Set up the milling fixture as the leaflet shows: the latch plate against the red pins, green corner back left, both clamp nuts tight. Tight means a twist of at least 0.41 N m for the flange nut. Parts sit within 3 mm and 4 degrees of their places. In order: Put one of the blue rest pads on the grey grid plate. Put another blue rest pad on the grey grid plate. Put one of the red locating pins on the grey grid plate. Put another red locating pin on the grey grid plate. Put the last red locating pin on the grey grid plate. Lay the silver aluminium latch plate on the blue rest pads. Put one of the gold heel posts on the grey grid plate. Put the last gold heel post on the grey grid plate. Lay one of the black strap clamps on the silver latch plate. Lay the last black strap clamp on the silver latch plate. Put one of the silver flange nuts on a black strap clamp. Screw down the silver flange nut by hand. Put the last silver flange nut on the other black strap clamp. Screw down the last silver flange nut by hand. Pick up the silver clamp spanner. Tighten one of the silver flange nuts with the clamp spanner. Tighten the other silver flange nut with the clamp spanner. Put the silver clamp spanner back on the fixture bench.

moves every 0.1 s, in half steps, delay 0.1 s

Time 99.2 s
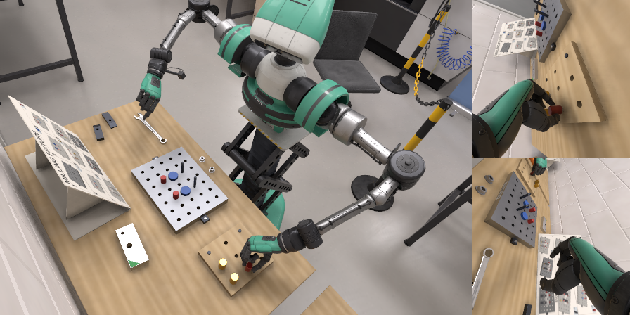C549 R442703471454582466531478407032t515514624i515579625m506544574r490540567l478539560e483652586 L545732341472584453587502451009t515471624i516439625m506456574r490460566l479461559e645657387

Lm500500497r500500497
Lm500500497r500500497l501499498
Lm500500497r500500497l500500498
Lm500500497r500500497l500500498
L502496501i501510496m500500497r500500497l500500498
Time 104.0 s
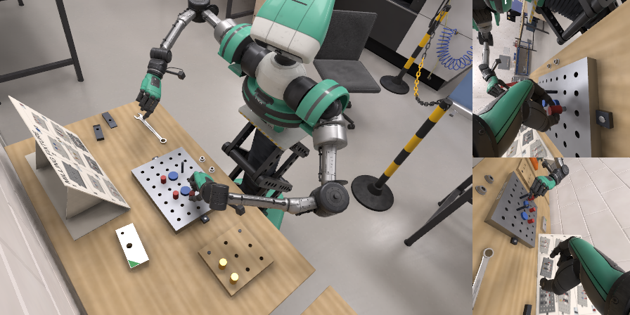C549 R442704471455582466531478407032t515514624i515579625m506544574r490540567l478539560e483652586 L496728399447584508486501401008t516470624i516440625m507455563r490458556l478458551e597686376

L502506501
L500512500
L500516500
L500514500
L500508500
hold
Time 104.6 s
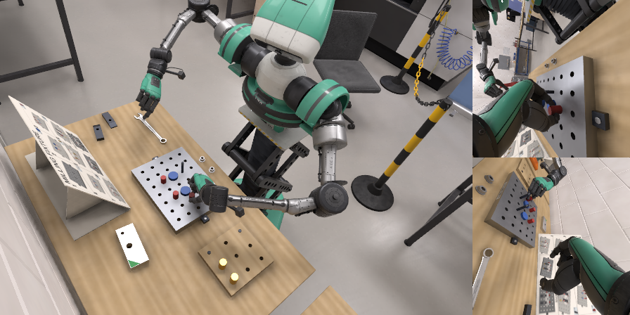C549 R442703471454582466531478407032t515514624i515579625m506544574r490540567l478539560e483652586 L496731399447584508486501401008t516470624i516440625m507455563r490458556l478458551e597687377

hold
Lt500491498i501507498r500499500
Lt500497499i500502499
Lt500501500i500499500r500501500
L502494501t500502500i500499500r500501500
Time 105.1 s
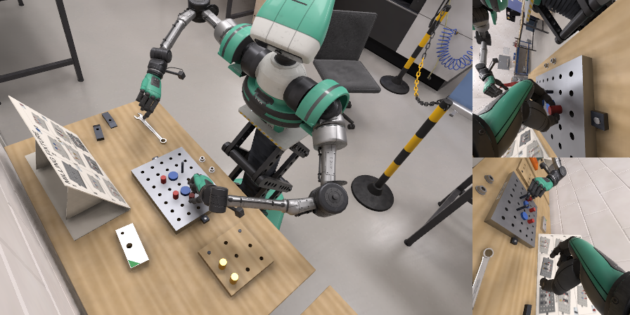C549 R442703471454582466531478407032t515514624i515579625m506544574r490540567l478539560e483652586 L496731399447584508486501401009t515470624i515439625m507455563r490457556l478458551e597687377

L502474501t500502500i500499500
L500450500t500502500i500498500
L498428499t500505500i500493500m500500502r500500501l500501501
L497422497t500511500i500487500m500499504r500502503
L488440488503494499500t500515500i500483500m500501505r500501506l500501504e491476491
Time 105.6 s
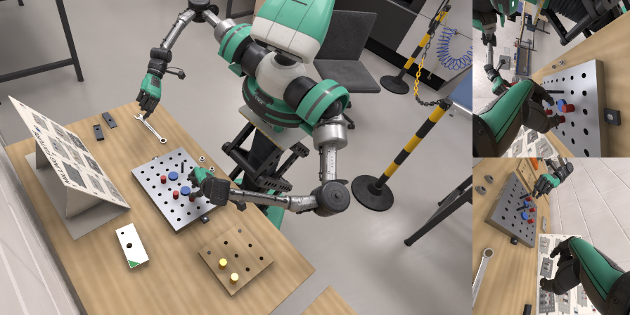C549 R442703471454582466531478407032t515514624i515579625m506544574r490540567l478539560e483652586 L496717399446584508486501401019t515477624i516431625m507454565r490459557l478459551e597683375

L479464479506486496500t500517500i500482500m500500506
L479484479510478493500t500518500i500482500m500501505r500500503l501501506
L481492483512470492500t500512500i500487500m500501505r500500502
L483498484512466492500m500501504r500500502l501501504
L483500484512466492500r500500502
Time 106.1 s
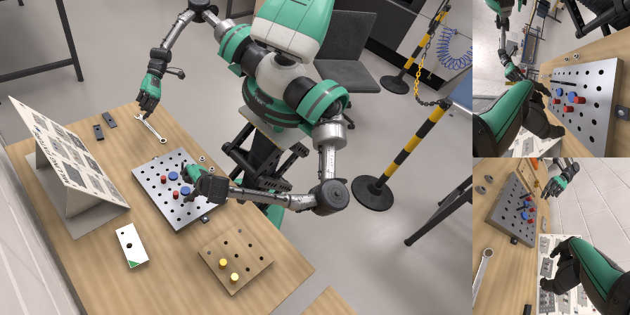C549 R442703471455582466531478407032t515514624i515579625m506544574r490540567l478539560e483652586 L491712394450586505505508400052t515498624i515408625m507456573r490460563l479461558e595681375

L481502483512466492500r500500502
L480504480512466492500r500500502
L479506478512468492500
L478508477514468493500
L475508478514466493500
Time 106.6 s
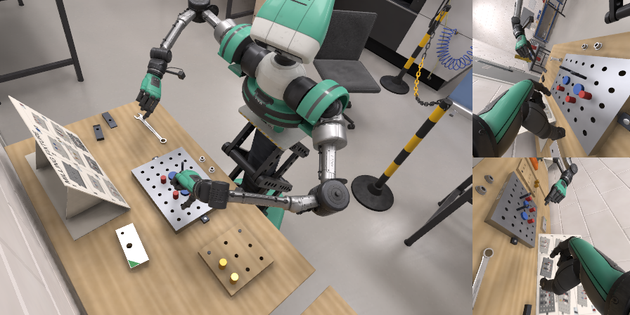C549 R442703471454582466531478407032t515514624i515579625m506544574r490540567l478539560e483652586 L486714389456590500536518409053t515500624i515407625m507456574r490460566l479461559e595682375

L476508476512466492500e496494498
L476506476511466494500
L476506476511466494500
L476506476512466492500
L476506476512466492500
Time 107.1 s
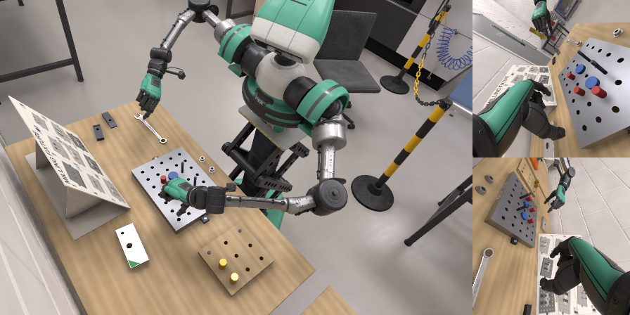C549 R442703471454582466531478407032t515514624i515579625m506544574r490540567l478539560e483652586 L479716381463593498567525430053t515500624i515407625m507456574r490460566l479461559e593681375

L475508478512466492500
L477508479512470492500
L487504485506482496500
hold
L500498500500498500500
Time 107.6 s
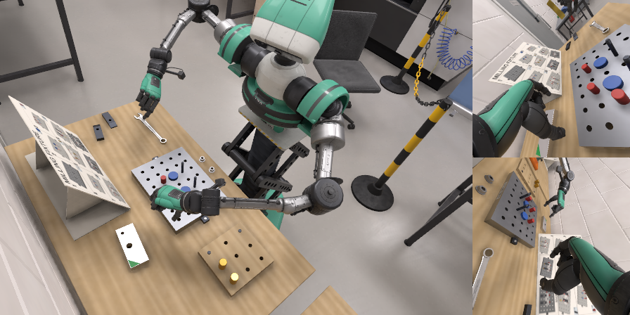C549 R442703471454582466531478407032t515514624i515579625m506544574r490540567l478539560e483652586 L475718377468595499581526447053t515500624i515407625m507456574r490460566l479461559e591681375

hold
hold
L491502491503486497500
L480506480510472493500
L476508476512468492500
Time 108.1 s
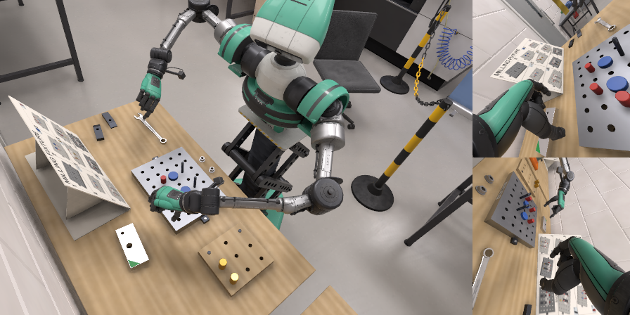C549 R442703471454582466531478407032t515514624i515579625m506544574r490540567l478539560e483652586 L473718375471596499587526457053t515500624i515407625m507456574r490460566l479461559e589680375

L474508475512466492500
L474506475512466492500e478486499
L477506474512466492500
L477506474512466492500
L476508476512466492500
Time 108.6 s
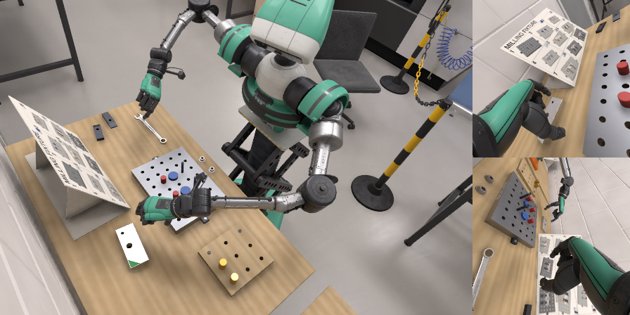C549 R442703471455582466531478407032t515514624i515579625m506544574r490540567l478539560e483652586 L467721369477597502596523486053t515500624i515407625m507456574r490460566l479461559e584678375

L477508474512466492500
L476508476512466492500
L478508477512466492500
L479508478512466492500
L481506478512466492500
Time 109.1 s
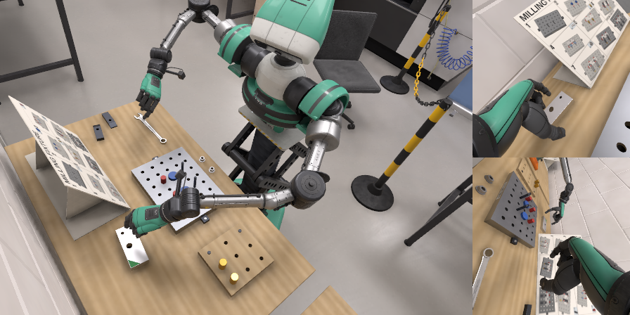C549 R442703471454582466531478407032t515514624i515579625m506544574r490540567l478539560e483652586 L460723362483598509596514523053t515500624i515407625m507456574r490460566l479461559e575677377

L480506480510466492500
L484508482510466492500
L483508484512468492500e467488514
L480512480510476493500
L479516479506484496500
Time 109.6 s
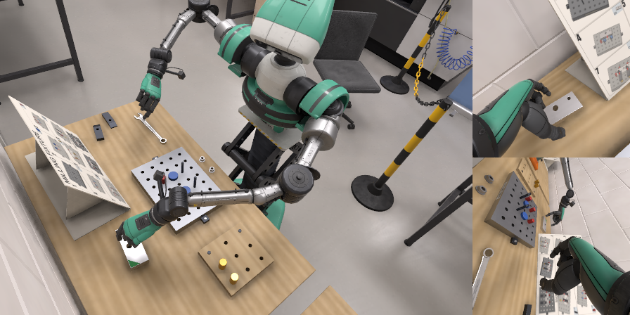C549 R442703471454582466531478407032t515514624i515579625m506544574r490540567l478539560e483652586 L456726357487598515587504550053t515500624i515407625m507456574r490460566l479461559e566674381

L485530485503490497500
L492536490
L497524497
hold
L502500501
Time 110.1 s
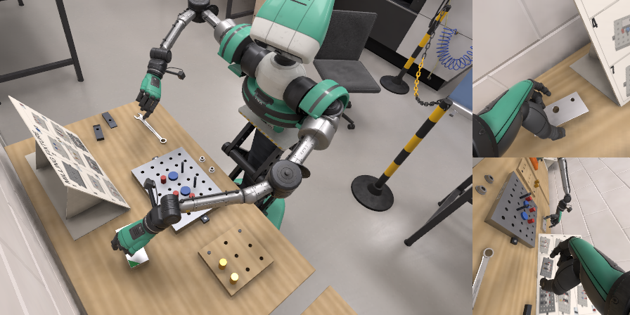C549 R442703471455582466531478407032t515514624i515579625m506544574r490540567l478539560e483652586 L453732355488598517584502554053t515500624i515407625m507456574r490460566l479461559e561677385

hold
L500500500
hold
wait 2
L500512500t500495500i500505500
L498526499
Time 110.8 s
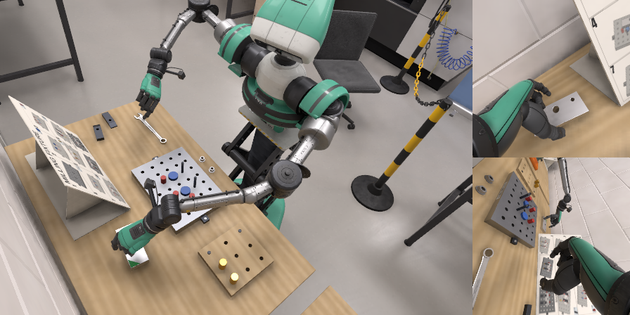C549 R442703471454582466531478407032t515514624i515579625m506544574r490540567l478539560e483652586 L453732354487598516584502554053t515499624i515407625m507456574r490460566l479461559e561677384

L498534499t500495500i500505500
L498530499499500502500t500495500i500505500
L501516498t500495500i500505500
Lt500495500i500505500
L500500500t500496500i500505500
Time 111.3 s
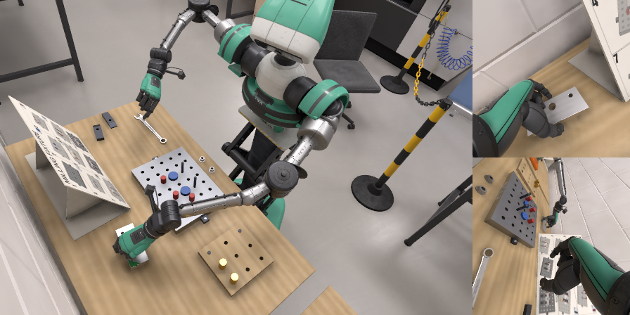C549 R442703471454582466531478407032t515514624i515579625m506544574r490540567l478539560e483652586 L453739354487598516584502554039t515491624i516416625m507456574r490460566l479461559e560680386

Lt500496500i500505500
Lt500501500i500505500
Li500505500
Lt500499500i500501500
Lt500489499i500510499m500500498r500500499l500500499
L502498501t501479498i501519497m500500497r500500497l500500497
Lt502473496i503525494m500500497l501500497
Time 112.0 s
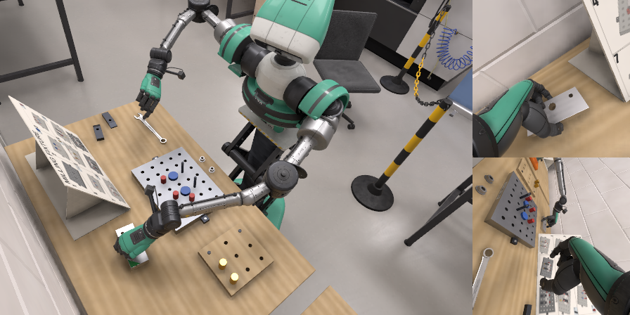C549 R442703471454582466531478407032t515514624i515579625m506544574r490540567l478539560e483652586 L453739354487598516584502554036t515490624i515422625m507456574r490460566l479461559e559680386

Li503525494m500500497r500500497
Lt502472495i503527493m500500497r500500497l501499498
L501494503m500500497l500500498
L505474509m500500497r500500497l500500498
L511452520m500500497r500500497l500500498
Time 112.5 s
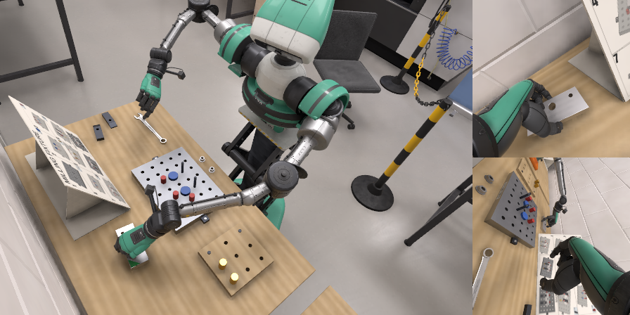C549 R442704471455582466531478407032t515514624i515579625m506544574r490540567l478539560e483652586 L453739355487598516584502554033t515488624i515423625m507456568r490460561l479461555e561679385

L526446549500498500500e550476463
L541452580500494500500m500500497r500499498l500499498e564478461
L548460594500492500500e560484468
L547462596500494500500e550488476
L547466596501494498500m500499498r499499499l500499499e540490483
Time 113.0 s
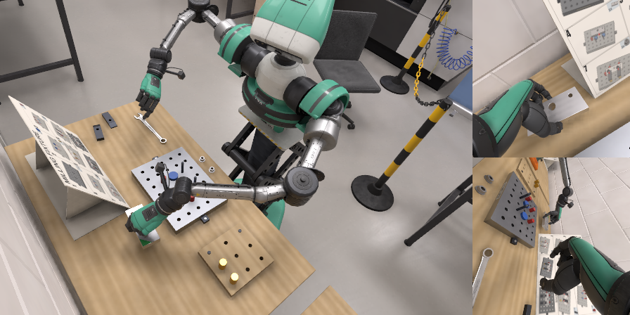C549 R442703471454582466531478407032t515514624i515579625m506544574r490540567l478539560e483652586 L462727372486598515582503557033t515488624i515423625m507456564r491459558l479460552e576675377

L546466597503494499500e529492489
L546466597503494499500e521492492
L549466596501494498500r500499499l500499499e513492495
L548468594501494498500e505494498
L544472592501494498500e498496499
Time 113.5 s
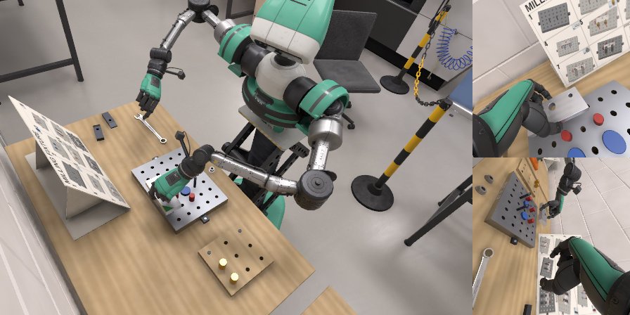C549 R442704471455582466531478407032t515514624i515579625m506544574r490540567l478539560e483652586 L473719395485598514578503562034t515488624i515423625m507455563r490458557l478459551e581673375

L536488575501496498500e493502501
L526504555501498498500e492508503
L513524530e496512505
L506534511e498514504
L502524501e501510503
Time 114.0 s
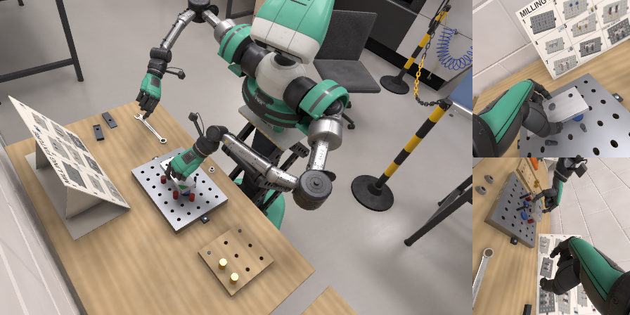C549 R442703471454582466531478407032t515514624i515579625m506544574r490540567l478539560e483652586 L481719412484598514576503565034t515488624i515423625m507455562r490458556l478458551e580675375

Le500504500
hold
hold
hold
hold
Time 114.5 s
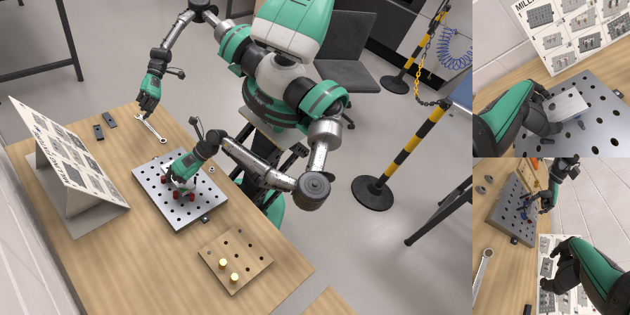C549 R442703471454582466531478407032t515514624i515579625m506544574r490540567l478539560e483652586 L481722412485598514576503565034t515488624i515423625m507455562r490458556l478458551e581676376

hold
L501500507
L503504512501500498500
L504512511
L504516506
L502518501
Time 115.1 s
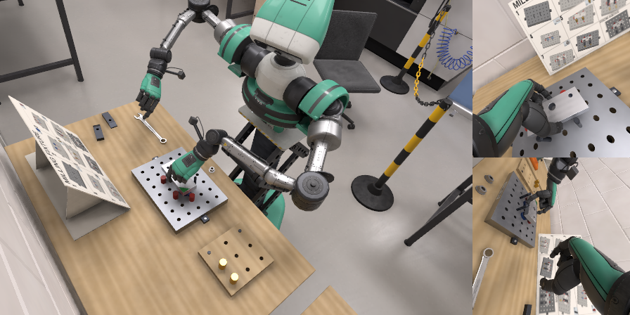C549 R442704471455582466531478407032t515514624i515579625m506544574r490540567l478539560e483652586 L482725414486598514576502565034t515488624i515423625m507455562r490458556l478458551e580677376

L500518500
L501512498
L502504496
L501500494
L501500494
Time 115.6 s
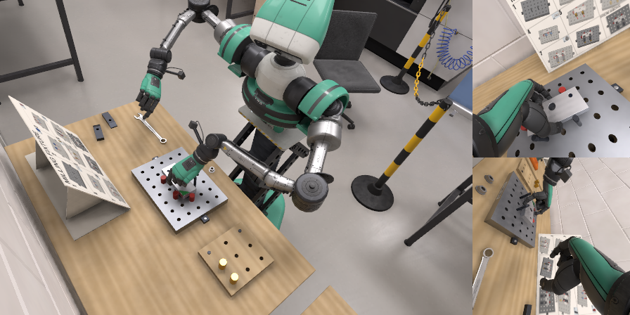C549 R442703471455582466531478407032t515514624i515579625m506544574r490540567l478539560e483652586 L482728414485598515576502565034t515488624i515423625m507455562r490458556l478458551e581679376

hold
L501498498
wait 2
L500500500t501486498i502514498
Lt500499500i500500501
Lt500501500i500499500
Lt500501500i500499500
Lt500502500i500498499
Lt500502500i500498500
Lt500507500i500491500m500501504r500500503l500502503
Lt500505500m500502507r500501504l500501503
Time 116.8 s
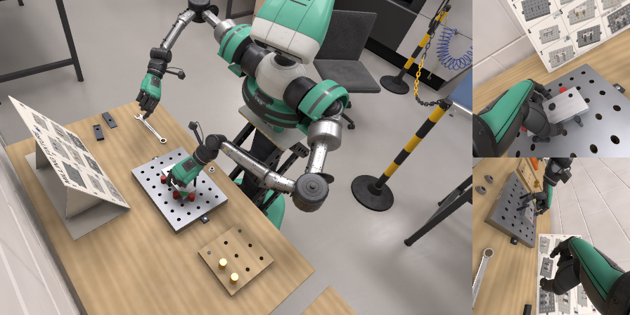C549 R442703471454582466531478407032t515514624i515579625m506544574r490540567l478539560e483652586 L482729413485598514576502565040t515492625i515419625m507455563r490458556l478458551e581679376

Lt500502500m500501508r500503505l501502506
L500494500t500497500i500504500m500500508r500502508l501502507
L500474500t500495500
L503450499i500505500l500500503
L506436492t500496500i500504500r500499501e509468491
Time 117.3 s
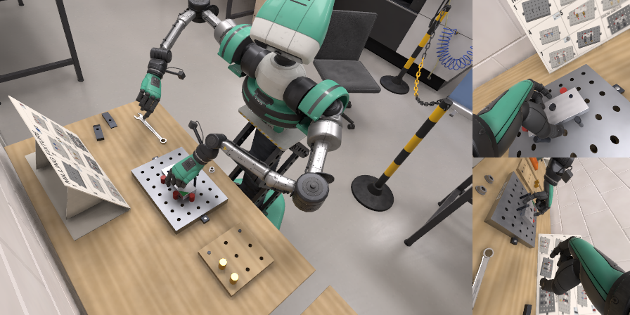C549 R442703471455582466531478407032t515514624i515579625m506544574r490540567l478539560e483652586 L481726413485598514576502565042t515493625i515416625m507456573r490460565l479461559e581678376

L512436483500502500500t500497500e516464490
L517452472494510499500t500497500
L522478466487520501500t500496500
L524492461482526501500t500497500i500504500
L529498456480528500500t501491499i501511499m500500498r500500498l500500498
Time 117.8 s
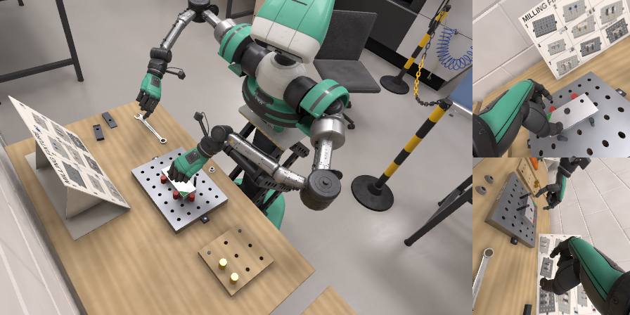C549 R442704471455582466531478407032t515514624i515579625m506544574r490540567l478539560e483652586 L485713407486598511581505559035t515488625i515420625m507456574r490460566l478461560e586671373

L531500450480530500500t500499500i500502500m499500500r500500499l501500500
L533504447478530499500t500501500i500496500m500500501r500501500
L535504446478530499500r500500501l500500501
L536506444480530500500
L534504443480530500500
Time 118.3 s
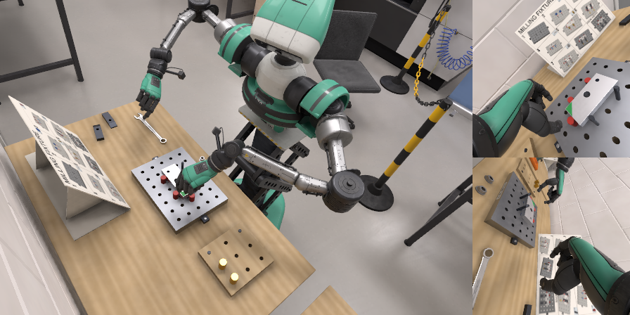C549 R442703471455582466531478407032t515514624i515579625m506544574r490540567l478539560e483652586 L493714393488599495594513533032t515486624i515421625m506456574r490460566l479461560e602668372

L534504443480530500500
L536504444480530500500
L536506444480530500500
L536506444478530499500
L537506442478530499500
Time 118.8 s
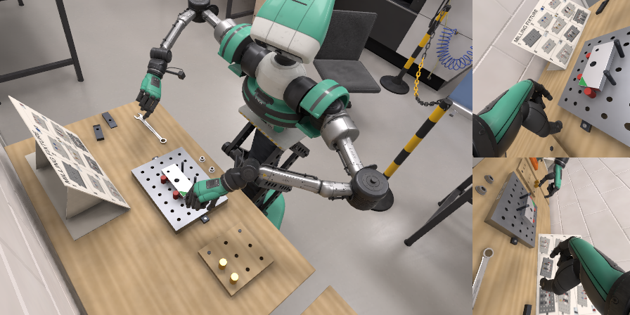C549 R442703471455582466531478407032t515514624i515579625m506544574r490540567l478539560e483652586 L504715376484596479599516499033t515486624i515420625m507456575r490460566l478461560e621665375

L535504441479530502500
L537504442479530502500
L537506442478530499500
L536506444478530499500
L534506443478530499500
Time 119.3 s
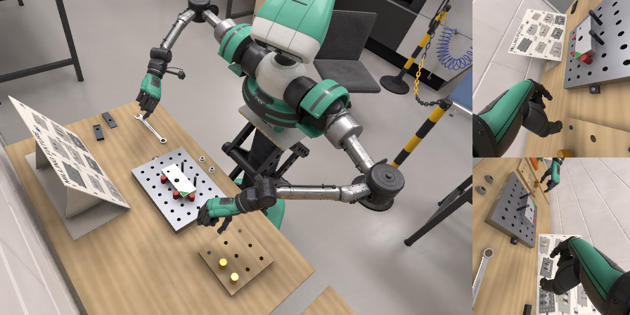C549 R442703471454582466531478407032t515514624i515579625m506544574r490540567l478539560e483652586 L514717360477591466594513469033t515486624i515420625m507456575r490460566l478461560e631663378

L534506445478530499500
L531506450478530499500
L529508456480530500500
L527512459483524499500
L523516464487516501500
